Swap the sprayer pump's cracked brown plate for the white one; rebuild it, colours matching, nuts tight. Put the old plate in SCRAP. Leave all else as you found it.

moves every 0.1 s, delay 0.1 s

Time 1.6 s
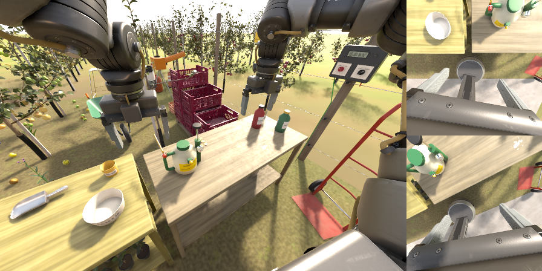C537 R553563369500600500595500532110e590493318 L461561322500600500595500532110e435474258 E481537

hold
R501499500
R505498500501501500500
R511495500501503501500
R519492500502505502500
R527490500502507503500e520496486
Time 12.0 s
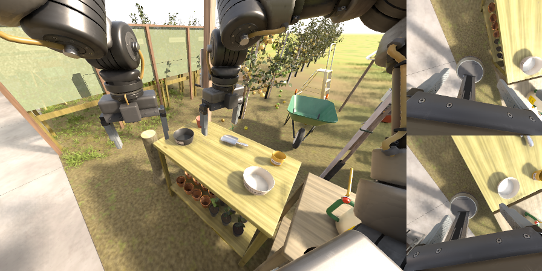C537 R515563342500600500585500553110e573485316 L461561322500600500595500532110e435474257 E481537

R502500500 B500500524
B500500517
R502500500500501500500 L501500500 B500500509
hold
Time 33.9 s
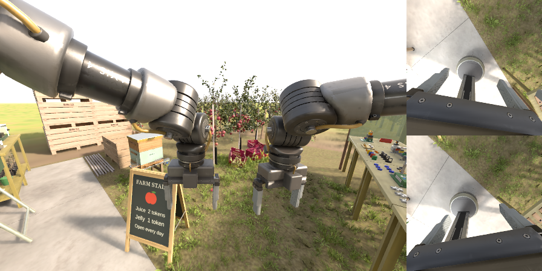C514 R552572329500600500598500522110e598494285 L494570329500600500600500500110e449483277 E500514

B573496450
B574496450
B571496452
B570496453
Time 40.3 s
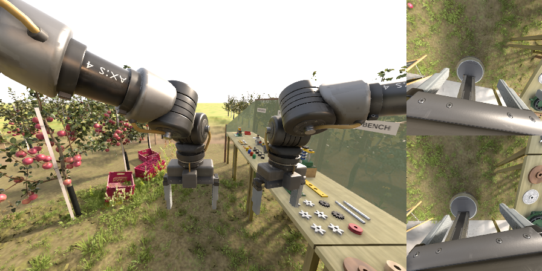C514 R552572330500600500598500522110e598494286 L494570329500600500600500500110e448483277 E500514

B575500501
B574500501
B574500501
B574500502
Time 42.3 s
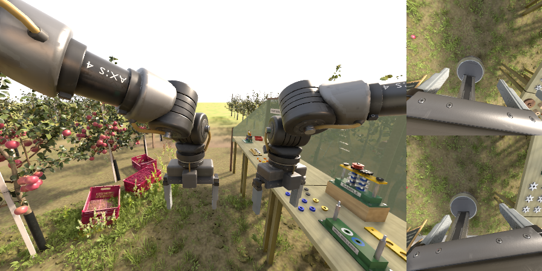C514 R552573330500600500598500522110e598494285 L494570329500600500600500500110e448483276 E500514

B503500499
B504500499
B509500499
B513500500
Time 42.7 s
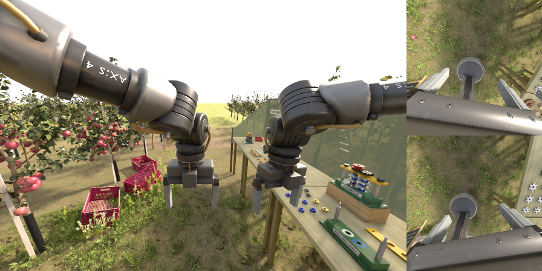C514 R552572330500600500598500522110e598494287 L494570329500600500600500500110e448483278 E500514

B517500500
B522500500
B526500500
B529500501
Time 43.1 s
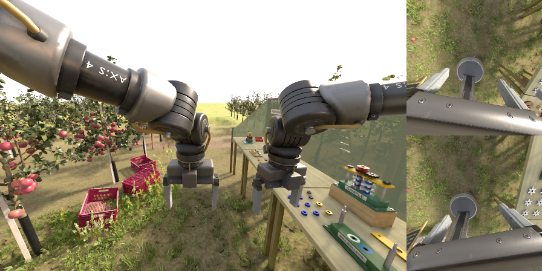C514 R552572330500600500598500522110e598494286 L494570329500600500600500500110e448483277 E500514

B533500501
B537500501
B540500500
B545500500
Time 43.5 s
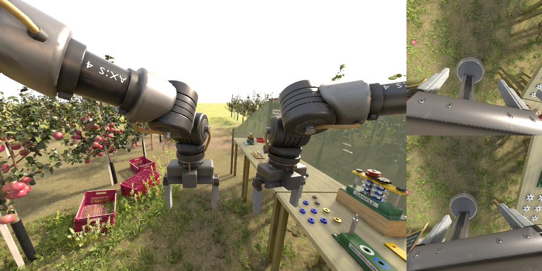C514 R552572330500600500598500522110e598494286 L494570329500600500600500500110e448483277 E500514

B547500500
B551500500
B554500500
B558500500
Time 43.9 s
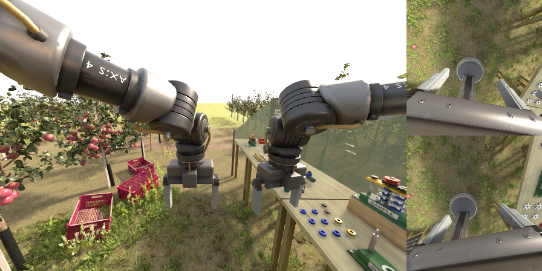C514 R552572330500600500598500522110e598494286 L494570329500600500600500500110e448483277 E500514

B559501500
B562501500
B565500499
B567500498
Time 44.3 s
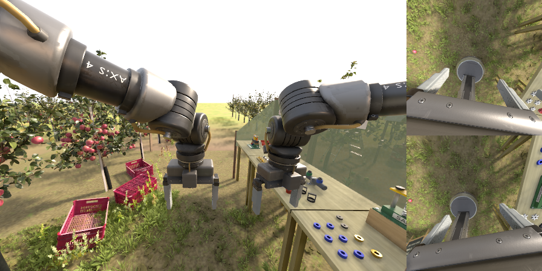C514 R552572330500600500598500522110e598494286 L494570329500600500600500500110e448483277 E500514

B569500499
B571500500
B572500500
B574500500
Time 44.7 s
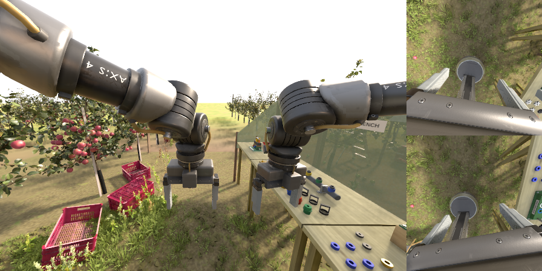C514 R552572330500600500598500522110e598494286 L494570329500600500600500500110e448483277 E500514

B575500500
B577500500
B577500500
B575500500
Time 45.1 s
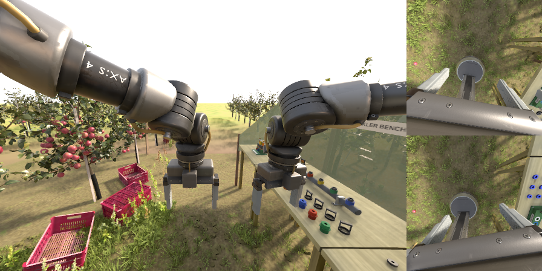C514 R552572330500600500598500522110e598494285 L494570329500600500600500500110e448483276 E500514

B577500500
B577500500
B576500500
B576500500
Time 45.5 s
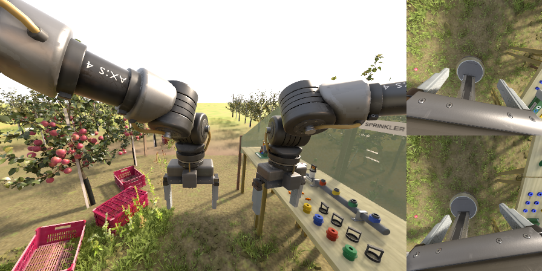C514 R552572330500600500598500522110e598494285 L494570329500600500600500500110e448483277 E500514

B576500500
B575500500
B574500500
B570500500
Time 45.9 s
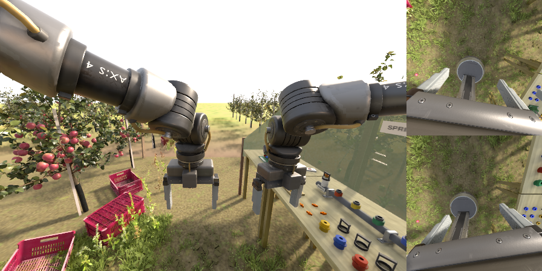C514 R552572330500600500598500522110e598494285 L494570329500600500600500500110e448483277 E500514

B569500500
B569500500
B565500500
B562500500
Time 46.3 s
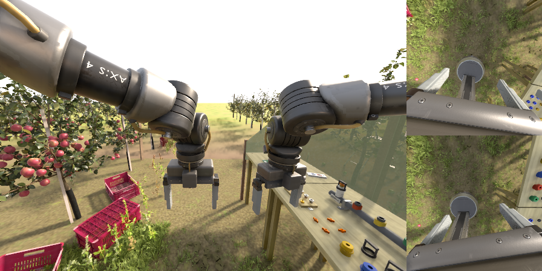C514 R552572330500600500598500522110e598494285 L494570329500600500600500500110e448483276 E500514

B562500500
B559500500
B555500500
B553500500
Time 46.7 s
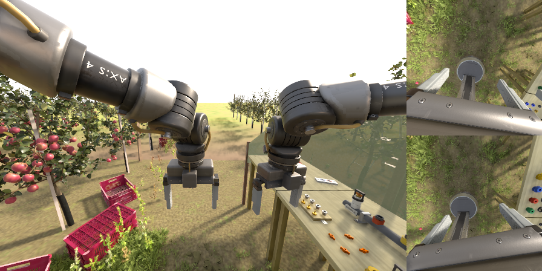C514 R552572330500600500598500522110e598494285 L494570329500600500600500500110e448483276 E500514

B550500500
B546500500
B542500500
B538500500
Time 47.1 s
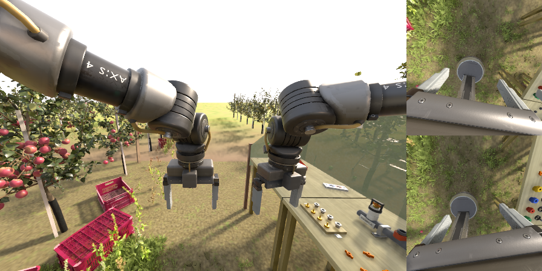C514 R552572330500600500598500522110e598494285 L494570329500600500600500500110e448483276 E500514

B535500500
B531500500
B527500500
B524500500
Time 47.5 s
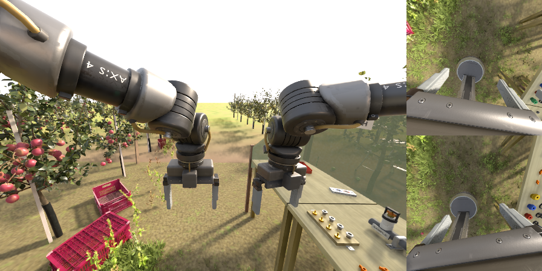C514 R552572330500600500598500522110e598494285 L494570329500600500600500500110e448483276 E500514

B520500500
B515500500
B511500500
B507500500
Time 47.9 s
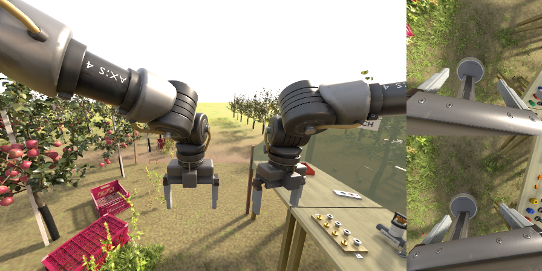C514 R552572330500600500598500522110e598494285 L494570329500600500600500500110e448483276 E500514

hold
B502500500
B505500500
B510500500
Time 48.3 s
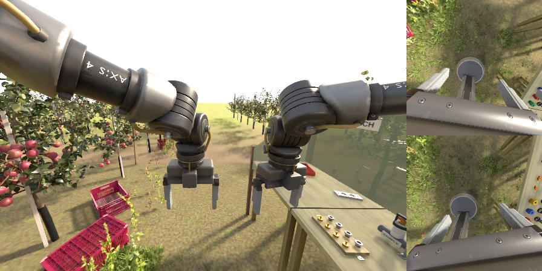C514 R552572330500600500598500522110e598494286 L494570329500600500600500500110e448483278 E500514

B515500500
B519500500
B523500500
B527500500
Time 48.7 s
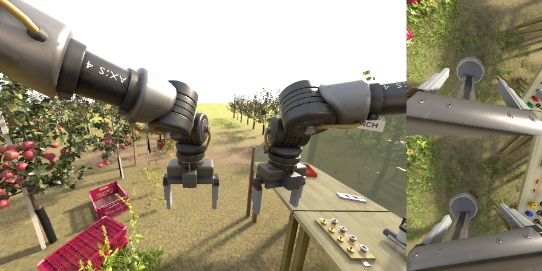C514 R552572330500600500598500522110e598494284 L494570329500600500600500500110e448483276 E500514

B531500500
B534500500
B538500500
B542500500
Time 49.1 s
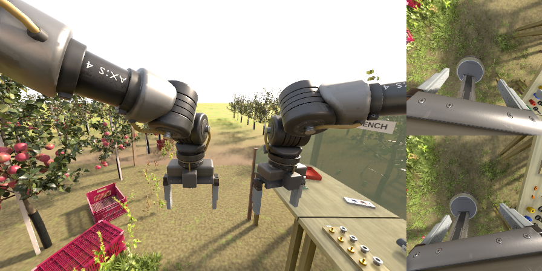C514 R552572330500600500598500522110e598494286 L494570329500600500600500500110e448483277 E500514

B545500501
B549500501
B553500500
B555500500
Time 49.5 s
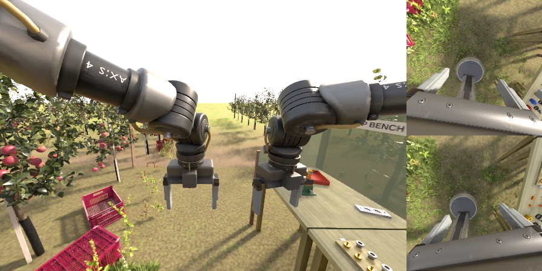C514 R552572330500600500598500522110e598494283 L494570329500600500600500500110e448483274 E500514

B557500500
B560500500
B564500500
B566500501
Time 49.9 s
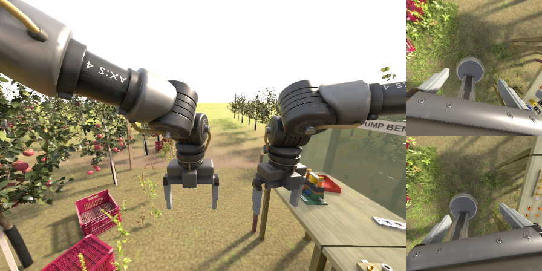C514 R552572330500600500598500522110e598494286 L494570329500600500600500500110e448483277 E500514

B567500501
B569500500
B571500500
B572500500
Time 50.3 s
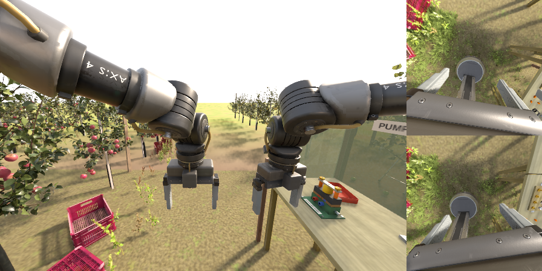C514 R552572330500600500598500522110e598494285 L494570329500600500600500500110e448483277 E500514

B575500501
B575500501
B576500500
B577500500
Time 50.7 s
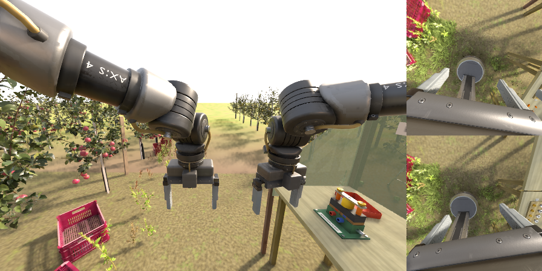C514 R552572330500600500598500522110e598494281 L494570329500600500600500500110e448483273 E500514

B577500500
B576500501
B577500500
B577500500
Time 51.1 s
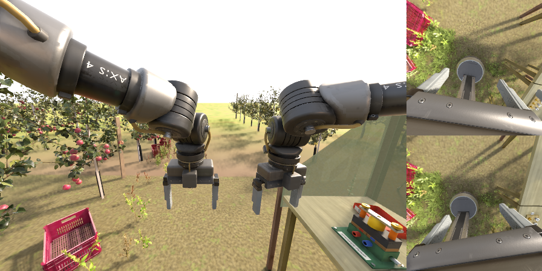C514 R552572330500600500598500522110e598494281 L494570329500600500600500500110e448483273 E500514

B575500500
B576500501
B573501501
B573501501
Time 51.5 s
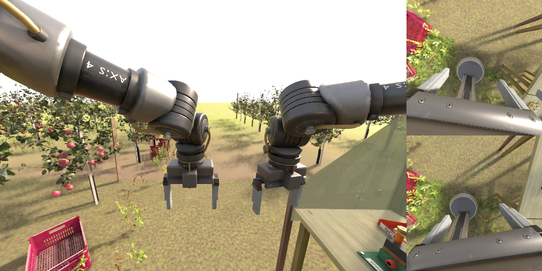C514 R552572330500600500598500522110e598494285 L494570329500600500600500500110e448483277 E500514

B570500499
B568500498
B566500499
B564500500
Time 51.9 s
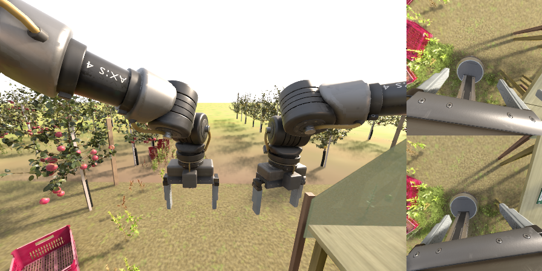C514 R552572330500600500598500522110e598494285 L494570329500600500600500500110e448483276 E500514

B563500500
B561500501
B558500500
B554500500
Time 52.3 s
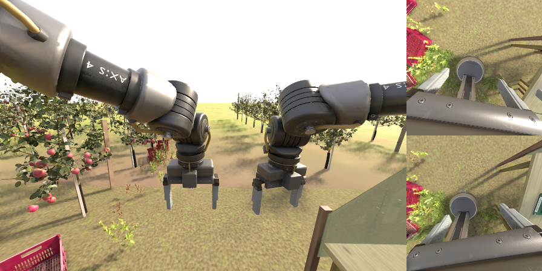C514 R552572330500600500598500522110e598494285 L494570329500600500600500500110e448483276 E500514

B551500500
B548500500
B545500500
B541500500
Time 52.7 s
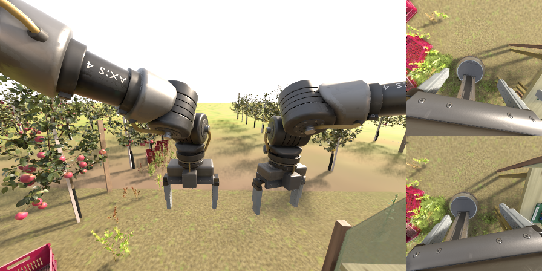C514 R552572330500600500598500522110e598494285 L494570329500600500600500500110e448483277 E500514

B537500501
B533500501
B529500500
B525500500
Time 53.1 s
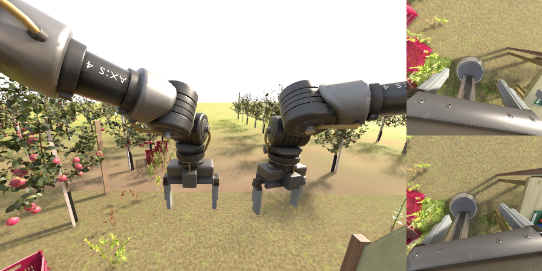C514 R552572330500600500598500522110e598494285 L494570329500600500600500500110e448483276 E500514

B521500500
B517500500
B513500500
B509500500
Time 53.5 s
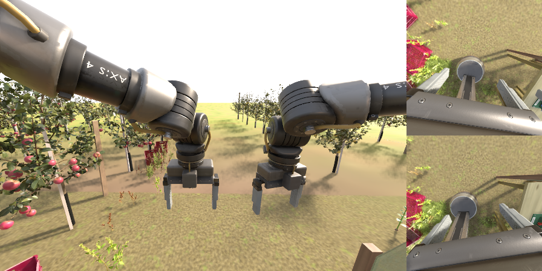C514 R552572330500600500598500522110e598494285 L494570329500600500600500500110e448483276 E500514

B504500500
B501500499
B501500494
B502500487
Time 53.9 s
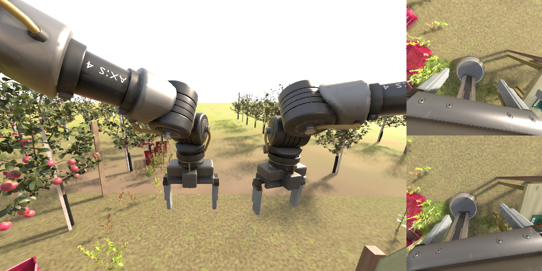C514 R552572330500600500598500522110e598494286 L494570329500600500600500500110e448483277 E500514

B503500479
B504500472
B505500465
R501500499 B506500459
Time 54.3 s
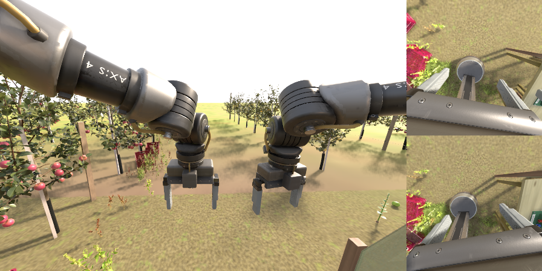C514 R552572330500600500598500522110e598494285 L494570329500600500600500500110e448483277 E500514

L501500499 B506500454
R501500499 B507500449
L501500500 B508500443
R501500500 B508500437
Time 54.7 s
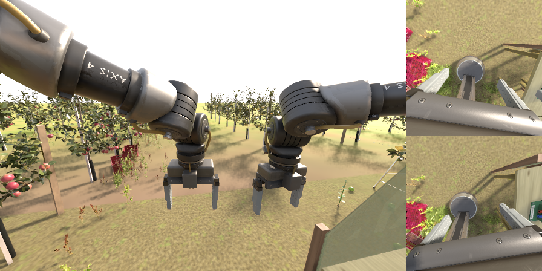C514 R552572330500600500598500522110e598494286 L494570329500600500600500500110e449483277 E500514

B509500432
B510499429
L501499499 B511499425
B511499421
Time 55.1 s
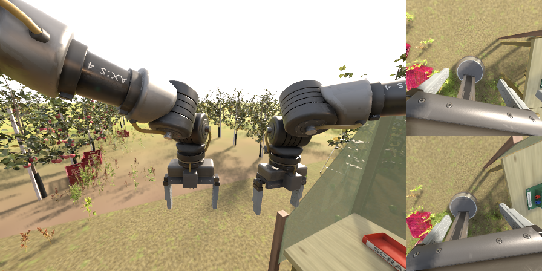C514 R552572330500600500598500522110e598494285 L494570329500600500600500500110e449483277 E500514

R501500500 B511499420
B511499417
B511499416
L501500499 B512499415
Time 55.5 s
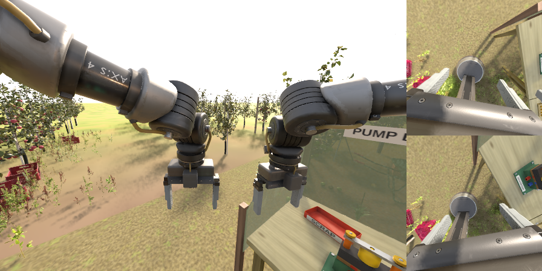C514 R552572330500600500598500522110e599494285 L494570329500600500600500500110e449483277 E500514

B512499415
B512499413
B512499414
B512499415
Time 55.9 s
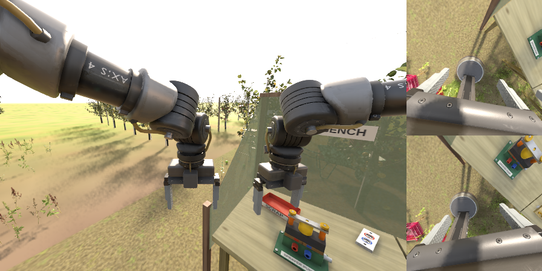C514 R552572330500600500598500522110e599494285 L494570329500600500600500500110e449483277 E500514

B511499418
B511499420
B511499423
B510499428
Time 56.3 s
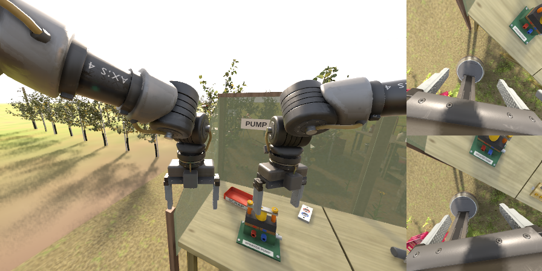C514 R552572330500600500598500522110e598494285 L494570329500600500600500500110e448483277 E500514

B509499431
B509499435
B508499441
B508499445
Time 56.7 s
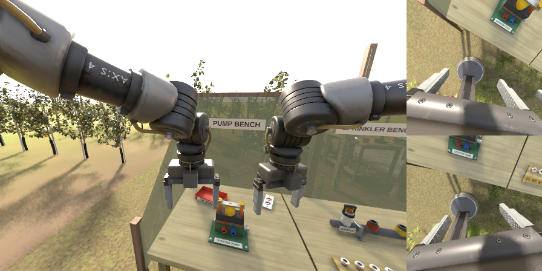C514 R552572330500600500598500522110e597494287 L494570329500600500600500500110e447483275 E500514

B507499452
R498499500 L498500500 B506499458
B505499463
B504499469
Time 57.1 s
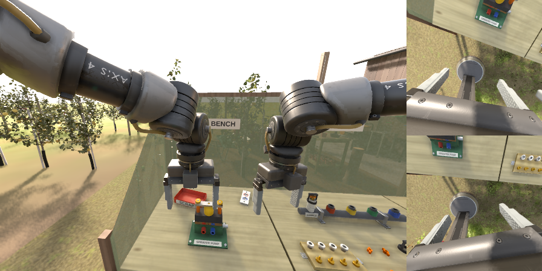C514 R552572330500600500598500522110e598494285 L494570329500600500600500500110e448483277 E500514

L499499499 B503499475
B502499483
R499500500 B501499489
R498500500
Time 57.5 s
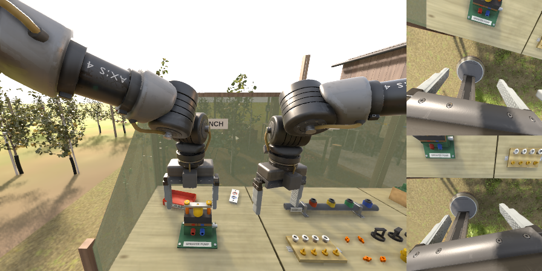C514 R552572330500600500598500522110e598494285 L494570329500600500600500500110e448483277 E500514

L498500500
hold
hold
hold
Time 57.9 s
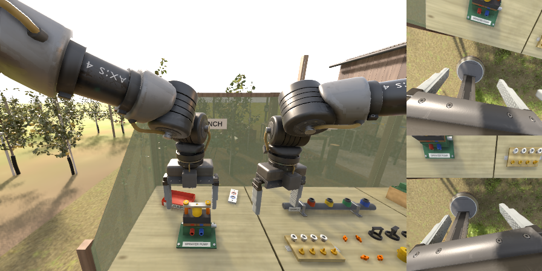C514 R552572330500600500598500522110e598494286 L494570329500600500600500500110e448483277 E500514

B500500500
E500511
E500536
E500569
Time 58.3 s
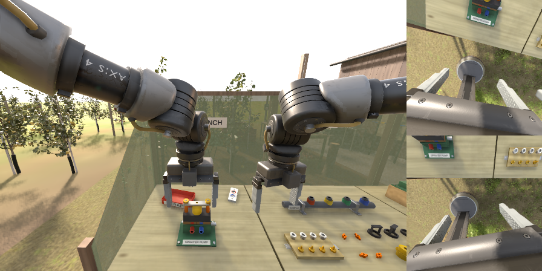C516 R551571330500600500598500522110e598493286 L494569329500600500600500500110e448482277 E500516

E500597
E500611
E500605
E500579
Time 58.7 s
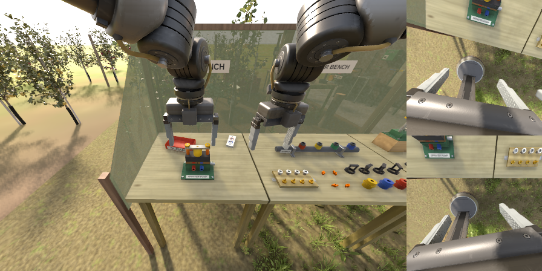C541 R551562332500600500598500522110e598484288 L494560331500600500600500500110e448472279 E500541

hold
hold
hold
hold
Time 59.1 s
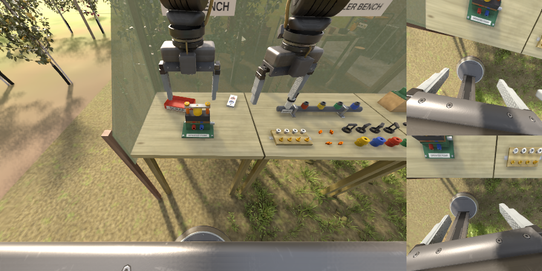C550 R551559333500600500598500522110e598481289 L493557333500600500600500500110e448469280 E500550

hold
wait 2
B502500500
B508500501
B518500502
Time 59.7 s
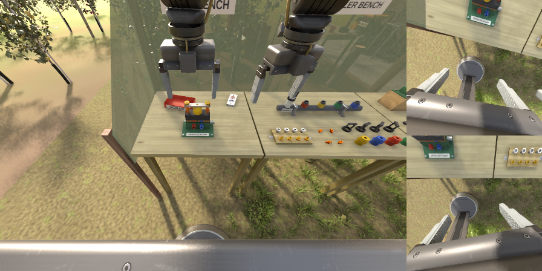C550 R551559334500600500598500522110e598481290 L494556333500600500600500500110e448469281 E500550

B528500505
B538500507
B546501509
B554501509
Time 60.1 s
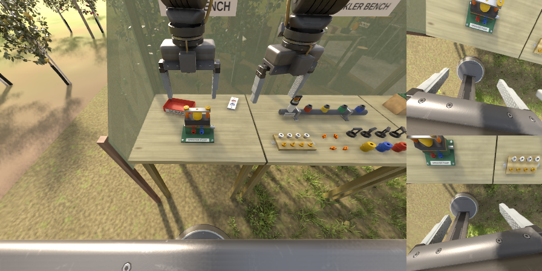C550 R551559334500600500598500522110e598481290 L493556333500600500600500500110e448469281 E500550

B559501508
B565501507
B568501508
B569501507
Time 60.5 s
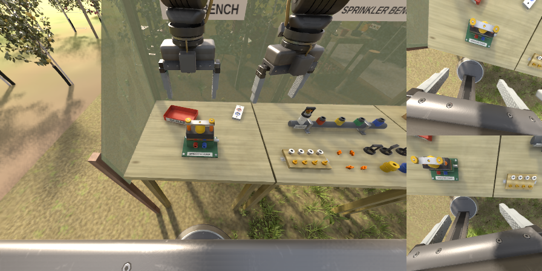C550 R551559334500600500598500522110e598481290 L493556333500600500600500500110e448469281 E500550

B569501507
B566501507
B564501506
B560501505
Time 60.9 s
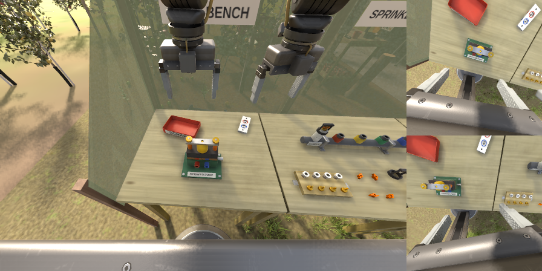C550 R551559333500600500598500522110e598481289 L493557333500600500600500500110e448469280 E500550

B554501504
B546501503
B539500502
B528500501
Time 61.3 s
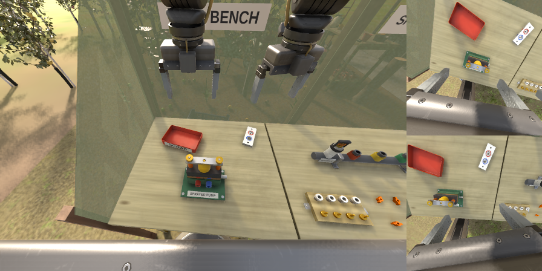C550 R551559333500600499598500522110e598481288 L493557332500600500600500500110e448469279 E500550

B519500502
B509500502
hold
hold
